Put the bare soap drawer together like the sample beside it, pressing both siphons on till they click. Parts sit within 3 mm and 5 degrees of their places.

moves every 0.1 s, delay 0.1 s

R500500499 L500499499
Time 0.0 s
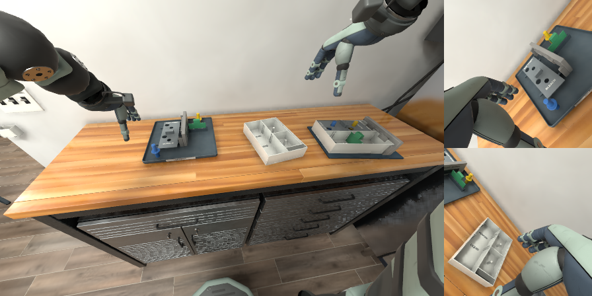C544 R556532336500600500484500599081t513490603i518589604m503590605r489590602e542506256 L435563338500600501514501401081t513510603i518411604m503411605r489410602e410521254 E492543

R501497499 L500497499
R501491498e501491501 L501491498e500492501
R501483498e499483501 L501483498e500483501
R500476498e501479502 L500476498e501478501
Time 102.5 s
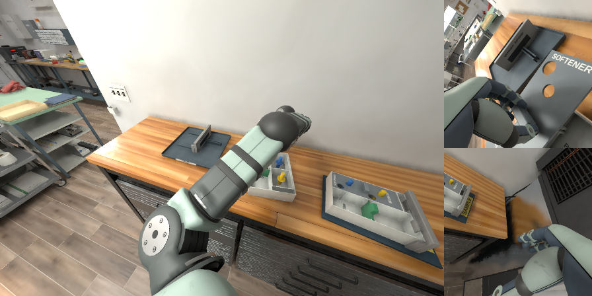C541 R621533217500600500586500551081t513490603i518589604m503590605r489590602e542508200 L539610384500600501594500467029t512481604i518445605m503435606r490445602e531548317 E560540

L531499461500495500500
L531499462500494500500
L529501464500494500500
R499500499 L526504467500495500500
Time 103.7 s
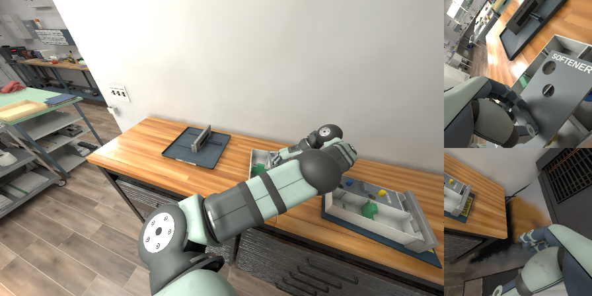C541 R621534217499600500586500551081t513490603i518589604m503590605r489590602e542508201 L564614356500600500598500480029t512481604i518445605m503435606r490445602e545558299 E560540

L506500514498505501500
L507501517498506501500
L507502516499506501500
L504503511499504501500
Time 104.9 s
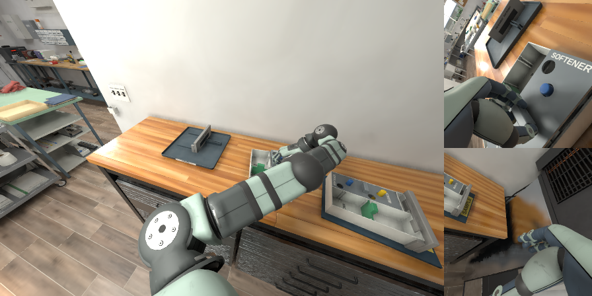C541 R621534217500600500586500551081t513490603i518589604m503590605r489590602e542508201 L568620364501600495595497470029t512481604i518445605m503434606r490445602e544567306 E560540

L498504499
L497502500
L496501500
L496500501
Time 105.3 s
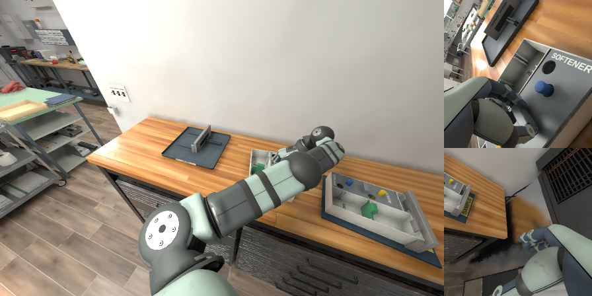C541 R621534217499600500586500551081t513490603i518589604m503590605r489590602e542508201 L568622365503600494595496470029t512481604i518445604m503435606r490445602e544567307 E560540

L496500502501500501500
L497501501502500503500
L499502500503500504500
L500502498502500503500
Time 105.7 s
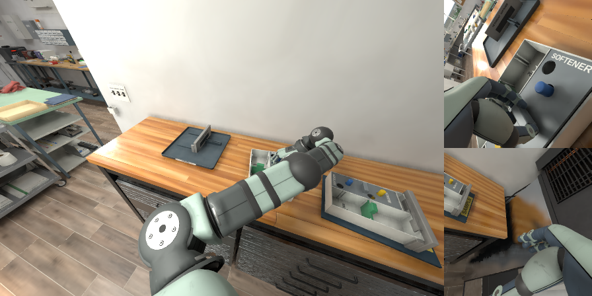C541 R621534217499600500586500551081t513490603i518589604m503590605r489590602e542508201 L567623365500600496595499470029t512481604i518445604m503435605r490445602e544569306 E560540

L500502498501500502500
L499501498
hold
hold
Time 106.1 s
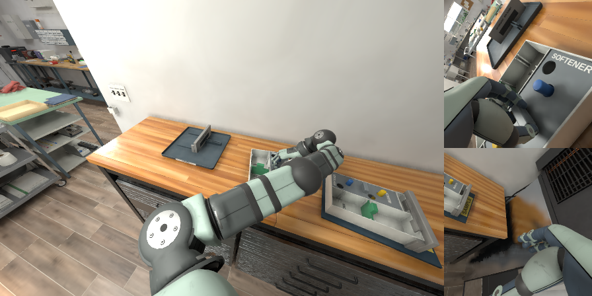C541 R621534217499600500586500551081t513490603i518589604m503590605r489590602e542508201 L568623365497600498595502470029t512481604i518445604m503435605r490445602e545570306 E560540

hold
Lt500490498i500501500m501509498
Lt499500500i500501500m500501500
Lt500501500i500499500m500499500r500499500
hold
Lt500501500i500498500m500499500r500498500
Li500498500m500499500r500498500
Lt500505500i500493500m500495500r500494500
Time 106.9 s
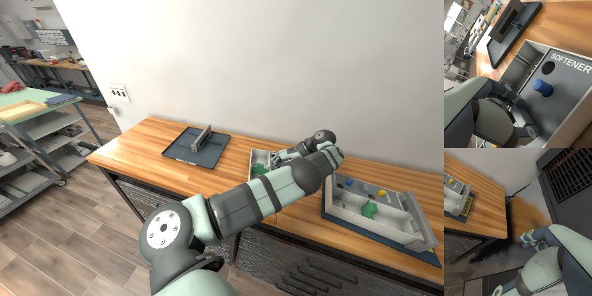C541 R621534217499600500586500551081t513490603i518589604m503590605r489590602e542508201 L568624365497600497595502470032t512483604i518444604m503433606r490444602e545570306 E560540

Lt501510500i500485500m500492499r500488500
Lt501513500i499482500m500493500r500487500
Lt501512500i500490501m500497500r500490500
Lt501509500i500498500m500501500
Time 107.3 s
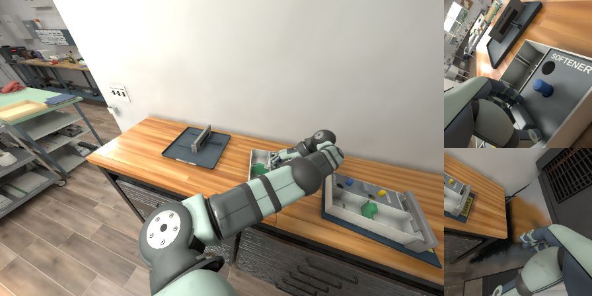C541 R621534217499600500586500551081t513490603i518589604m503590605r489590602e542508201 L568624365497600497595502470053t513492604i518428605m503425605r490431602e545570306 E560540

hold
L498492499i500502500m500503500
L499479499
L492469503t500498500
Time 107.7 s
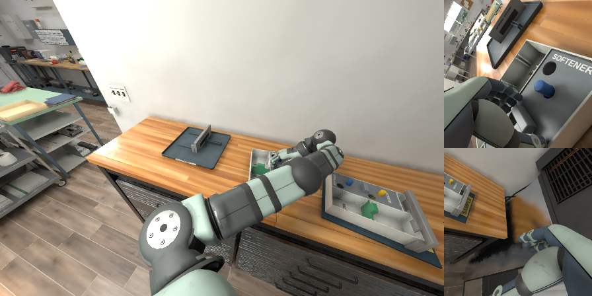C541 R621534217499600500586500551081t513490603i518589604m503590605r489590602e542508201 L568623365497600497595502470058t513498604i518429605m503427605r490428602e545569305 E560540

L479465510t499495500
L467472517i500504500m500503500r500504500
L458485523501500501500t499493500i500505500m500505500r500505500
L454495526t500493500i500505500m500505500r500505500
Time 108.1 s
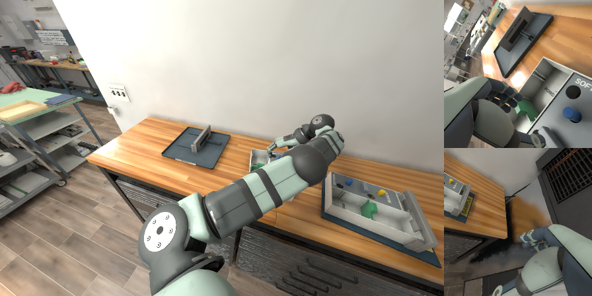C541 R621534217499600500586500551081t513490603i518589604m503590605r489590602e542508201 L558609371497600498595502470052t513494604i518431605m503430605r490430602e541556307 E560540

L454499526501501501500i500505500m500505500r500505500
L455500526t500495500i500504500m500505500r500505500
L455500525501500502500t500495500i500503500
L454500525r500502500
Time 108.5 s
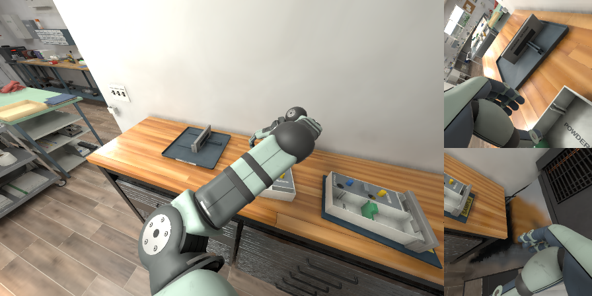C541 R621534217499600500586500551081t513490603i518589604m503590605r489590602e542508200 L538608383496600499595504470039t513487604i518436605m503436605r490436602e532548315 E560540

L454499525501501501500i500502500
L454499525t500492499i500506499m500503499
L454500525501500501500t500499500i500501500m500501500
L455500525i500499500
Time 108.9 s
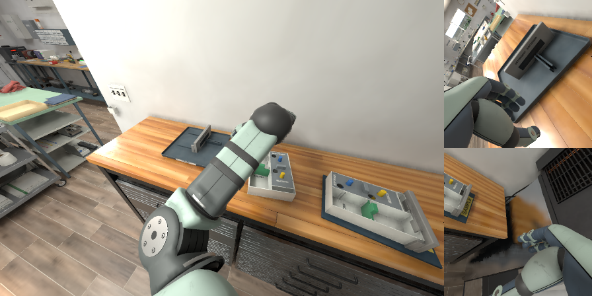C541 R621534217499600500586500551081t513490603i518589604m503590605r489590602e542508201 L521608393494600500595506469033t513483604i518439605m503438605r490437602e524544321 E560540

L456499525501501501500
L455499525501501501500m500499500
L455499525501500501500
L455499525501500501500
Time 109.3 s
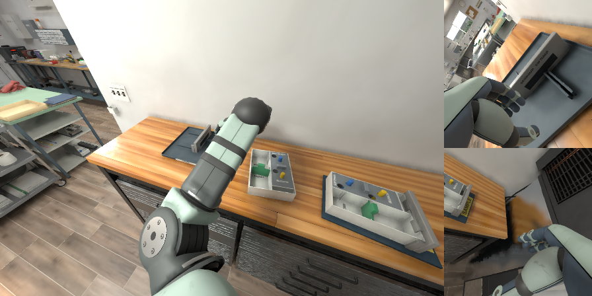C541 R622534217499600500586500551081t513490603i518589604m503590605r489590602e542508200 L501608405493600501595507468033t513483604i518438605m503438605r490437602e515544329 E560540

L455499525501501501500
L458501524502501501500
L461505522
L470510516501500501500
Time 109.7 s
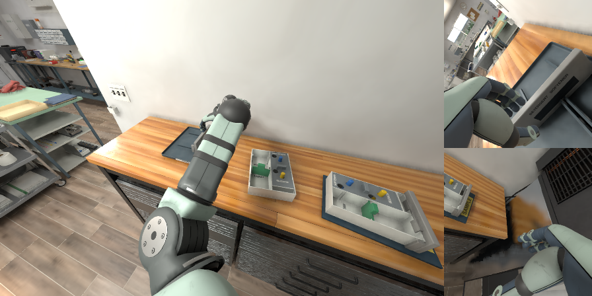C541 R622533217500600500586500551081t513490603i518589604m503590605r489590602e542508200 L481609417491600502594509468033t513483604i518438605m503437605r490437602e506549337 E560540

L482515509
L491512503
L497505499
hold
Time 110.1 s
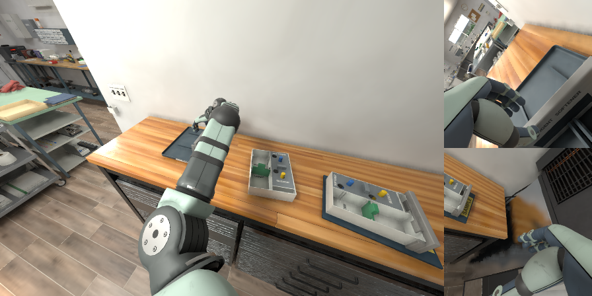C541 R622533217500600500586500551081t513490603i518589604m503590605r489590602e543508200 L472615422490599503594510468033t513483604i518438605m503437605r490437602e501555342 E560540

hold
hold
hold
hold
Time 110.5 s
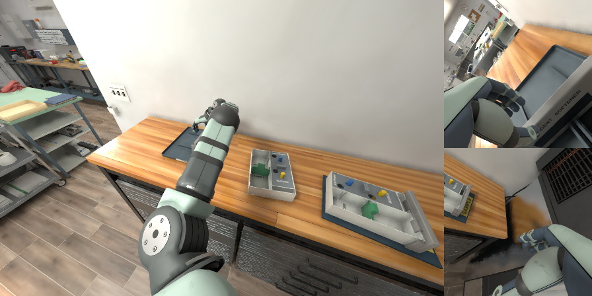C541 R622534217499600500586500551081t513490603i518589604m503590605r489590602e543508200 L472615422490599503594510468033t513483604i518438605m503437605r490437602e501555342 E560540

L501500499
hold
hold
hold
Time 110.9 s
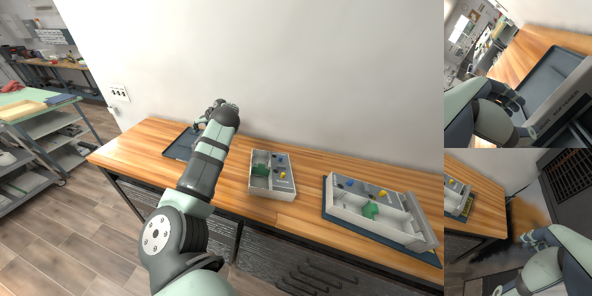C541 R622534217500600500586500551081t513490603i518589604m503590605r489590602e542508200 L472615422490599503594510468033t513483604i518438605m503437605r490437602e501556342 E560540

hold
L501501505501501500500t500499500m500501500r500501500
L503504511t501491499i500504500m500503500
L502508510t500498500i500501500m500501500
L501510506t500491498i500505499m500503499
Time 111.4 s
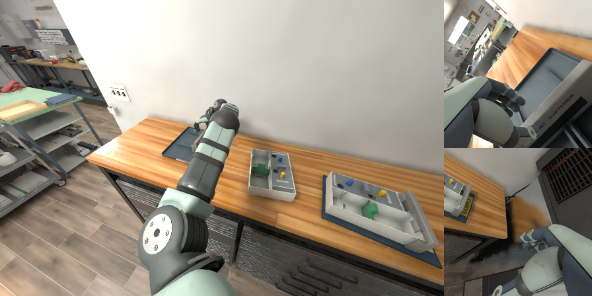C541 R622534217500600500586500551081t513490603i518589604m503590605r489590602e543508201 L473616425490599504594510467031t513482604i518439605m503438605r490438602e501560344 E560540

L501510502t499504501i500499500m500499500
L499508499
L499504497
hold
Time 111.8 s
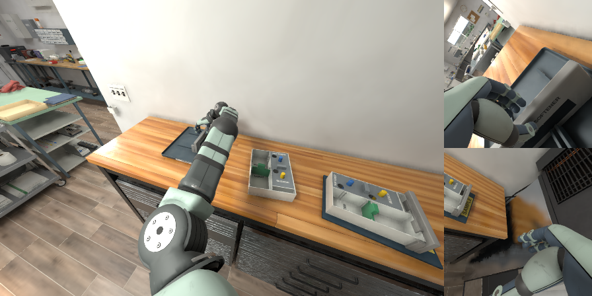C541 R622534217500600500586500551081t513490603i518589604m503590605r489590602e543508200 L474621427490599504594510467029t512481604i518440605m503439605r490438602e500566345 E560540

hold
Lt500497500i500501500m500502500r500502500
Lt500494500i500504500m500505500r500505500
hold
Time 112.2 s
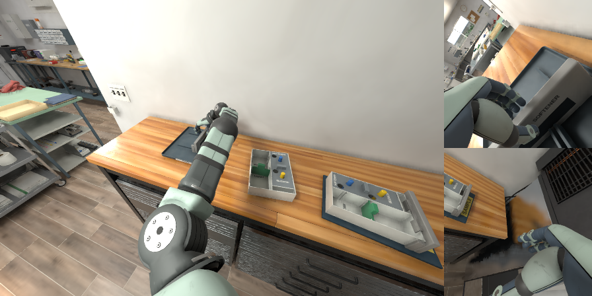C541 R622534217500600500586500551081t513490603i518589604m503590605r489590602e543508200 L474621427490599504594510467027t512480605i518441605m503440605r490440602e500566345 E560540

Lt500494500i500504500m500505500r500505500
Lt500495500i500504500m500505500r500505500
Lt500495500i500504500m500505500r500505500
Lt500500499i500504500m500499500r500505500
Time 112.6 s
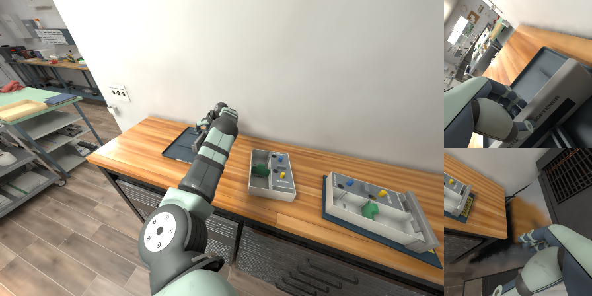C541 R622533217500600500586500551081t513490603i518589604m503590605r489590602e543508200 L474621427490599504594510467018t512475605i518445605m503444606r490446602e500566345 E560540

Lt500500499i500504500m500499499r500505500
Lt500497499i500499500m500502499
Lt501490498i500503499m500504499r500502499
L500497498t501489498r500502499
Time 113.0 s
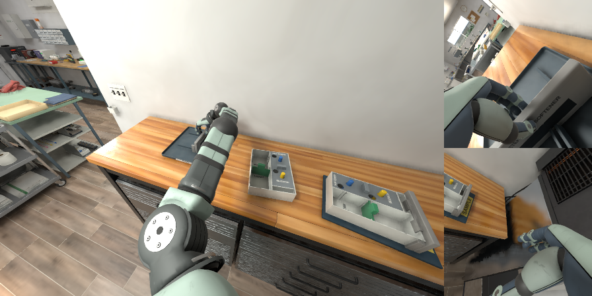C541 R622534217500600500586500551081t513490603i518589604m503590605r489590602e543508200 L474621427490599504594510467016t512475604i518447605m503446605r490449603e501566345 E560540

L500485498t501489497i500505498m500503499
L499470498t501490497r500502499
L500459497t500489496i500506498m500502499
L502456493500501500500t500488496i499507498m500503499
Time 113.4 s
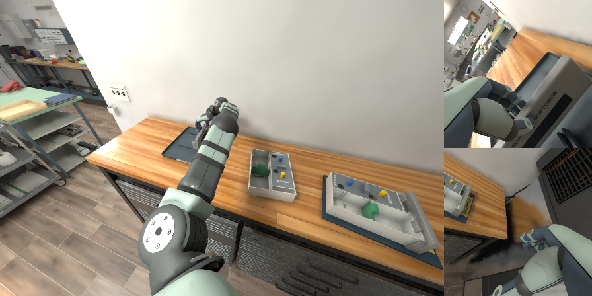C541 R622533217500600500586500551081t513490603i518589604m503590605r489590602e543508200 L474610427490599504594510467012t513472604i518447605m503447604r489449602e501561343 E560540

L510463485500504500500t500488496
L517473477500507500500t500487496i499508498
L522483469500512500500t500486495i500509497m501503499
L526490463500517500500t500485495i500510497m501504499
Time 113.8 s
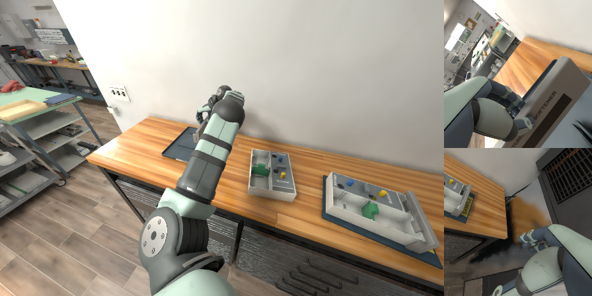C541 R622533217500600500586500551081t513490603i518589604m503590605r489590602e543508200 L479599421491599505591510459012t513471604i517447605m503448604r489449602e503549338 E560540

L530495459500519500500t500484494r501502499
L532498456499519500500t500483494i500511497
L533499454499518500500t500481493i500511496m500505498
L533500455499518500500
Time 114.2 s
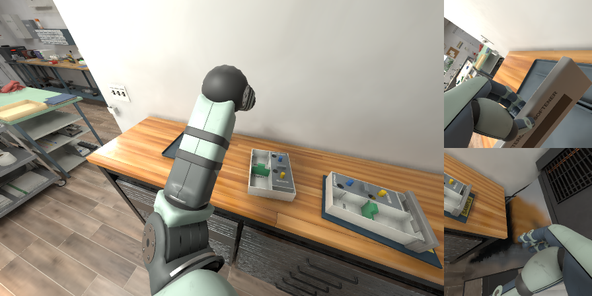C541 R622533217500600500586500551081t513490603i518589604m503590605r489590602e543508201 L495597401492599508574511433011t513471604i518447605m504448605r490449602e501523319 E560540

L534500455499519500500t500479492i499513496
L534499455500519500500
L533498455500518499500e493484472
L532499455499518499500
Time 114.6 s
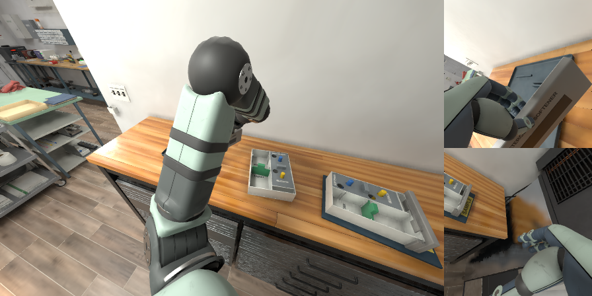C541 R622534217499600500586500551081t513490603i518589604m503590605r489590602e542508201 L508597384494599510554511417011t513471604i517447605m503448605r490449602e499516308 E560540

L532499456499519500500
L533499456499519500500
L534499456499518500500
L533499457500518500500
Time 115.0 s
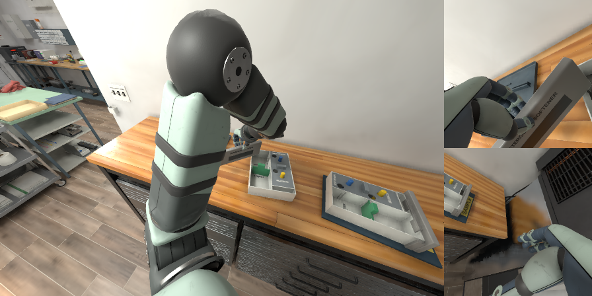C541 R622533217500600500586500551081t513490603i518589604m503590605r489590602e543508201 L525597363497599510525510404011t513471604i517447605m503448605r490449602e497509292 E560540

L530499460500517499500
L526499464499515499500e487498505
L525499465499515500500e483500522
L526501466500517500500e491501516
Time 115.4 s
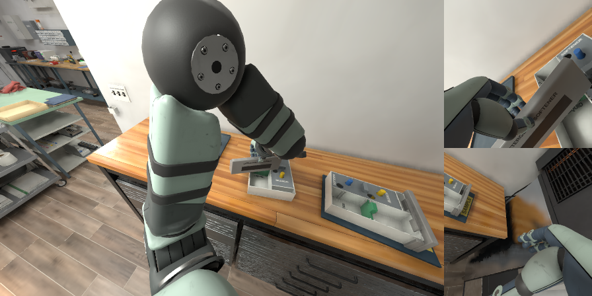C541 R622534217499600500586500551081t513490603i518589604m503590605r489590602e542508201 L538597346500599510501510401011t513471604i517447605m503448605r490449602e492508292 E560540

L526504467500517500500e502501502
L522507470500514500500e508501496
L517511476500509500500
L510516485500504499500
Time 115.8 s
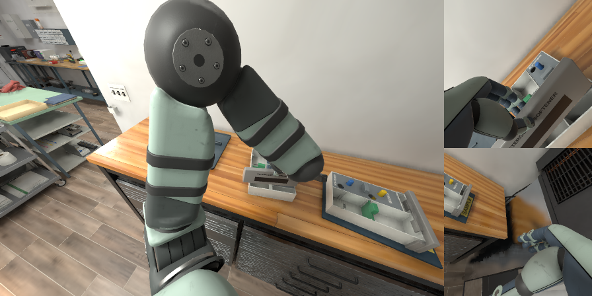C541 R622533217500600500586500551081t513490603i518589604m503590605r489590602e543508201 L548600334502599511481511402011t513471604i517447605m503448605r490449602e493508291 E560540

L504517492
L501510497499500500500
hold
hold
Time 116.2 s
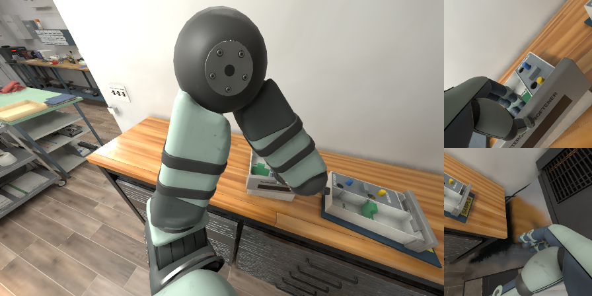C541 R622534217499600500586500551081t513490603i518589604m503590605r489590602e542508201 L550606331502599510479510403011t513471604i517447605m503448605r490449602e499510291 E560540

hold
Lt500479491i500513495m500506498r500501500
hold
L499499500
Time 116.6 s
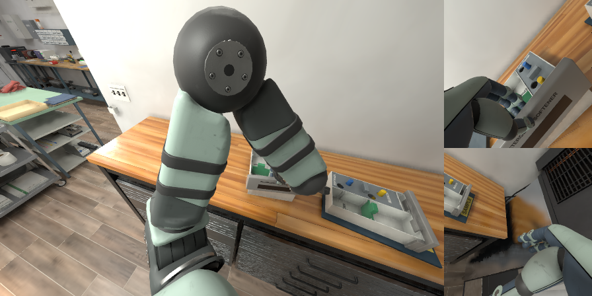C541 R622533217500600500586500551081t513490603i518589604m503590605r489590602e542508201 L550606332502599510479510403011t513471604i518447605m503448605r490448602e499510292 E560540

hold
Lr500503499
L498499500
hold
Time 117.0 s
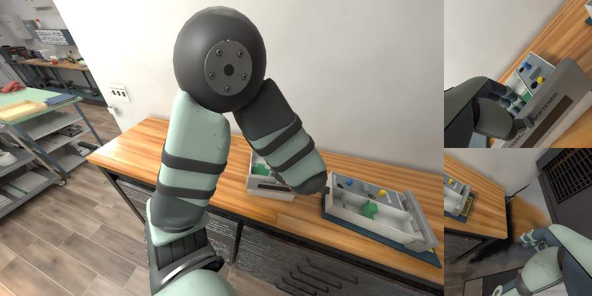C541 R622534217499600500586500551081t513490603i518589604m503590605r489590602e542508201 L550606332502600510479510403011t513471604i518447605m503448605r490448602e499510292 E560540

hold
L500503499501503499500
L500507498501505499500
L499510498501504500500
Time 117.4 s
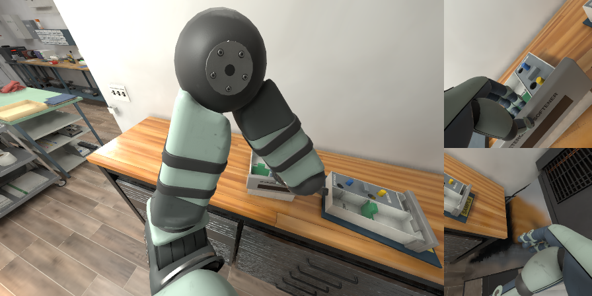C541 R622534217499600500586500551081t513490603i518589604m503590605r489590602e542508201 L550607332503599510476511403011t513471604i518447605m503448605r490448602e499510292 E560540

L499511499
L499512500
L499513501
L499513501
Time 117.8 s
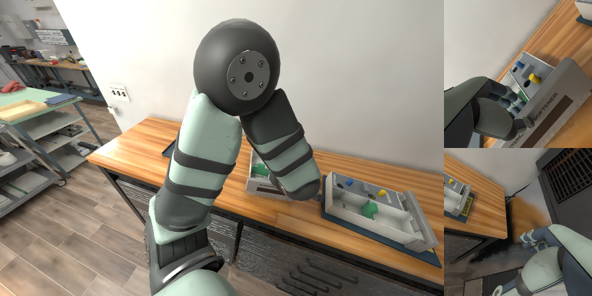C541 R622534217499600500586500551081t513490603i518589604m503590605r489590602e542508201 L550613332503599511474511404011t513471604i518448605m503448605r490448602e505512294 E560540

L499512501
L499511500
L499510500
L498509500
